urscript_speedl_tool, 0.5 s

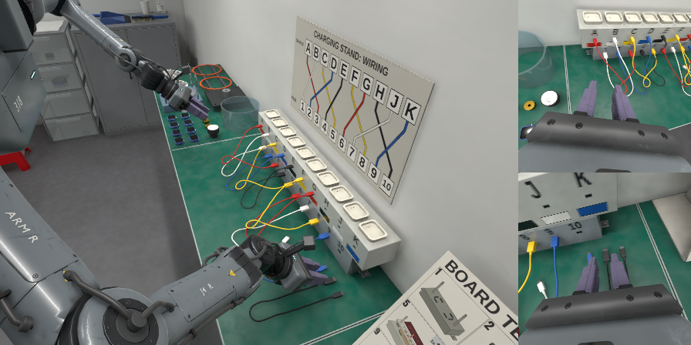R 142 658 453, 72 64 26, 33 1 -94, 25. L -190 527 1011, 77 64 1, 1 0 -100, 30. Base. Camera 713, 0 61 79, 100 -1 0

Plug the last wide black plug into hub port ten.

speedl(in_tool([-0.013, 0.000, 0.088, -0.02, 0.00, 0.00]), a=5) # right
rq_move(187) # right
speedl(in_tool([0.000, 0.000, 0.000, 0.00, 0.00, 0.00]), a=5) # left
rq_move(174) # left
set_base([0.000, 0.000, 0.000])
